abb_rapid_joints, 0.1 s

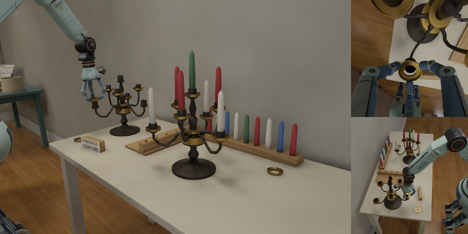R joints -14 36 99 -4 37 122, 512 123 926, 5 0 -100, -26 -96 -1, 48, tips 0 -29 147, 28 16 146, -30 17 147. Torso joints 313. Base. Camera -96 -1118 1172, 66 70 -26, 72 -69 -3
MoveAbsJ [-13.8,36.3,99.5,-3.5,36.6,121.7], vmax, fine, tool0;
g_MoveTo 47.9;
Set_thumb [0.0,-29.5,146.5];
Set_index [27.6,16.2,146.3];
Set_middle [-29.7,17.2,146.6];
Set_torso [313.3];
Set_base [0.0,0.0,0.0];

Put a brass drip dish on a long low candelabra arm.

MoveAbsJ [-13.7,36.8,99.0,-3.4,37.0,121.4], vmax, fine, tool0;
g_MoveTo 33.4;
Set_thumb [0.0,-22.6,144.9];
Set_index [19.8,11.0,143.9];
Set_middle [-21.1,12.6,144.5];
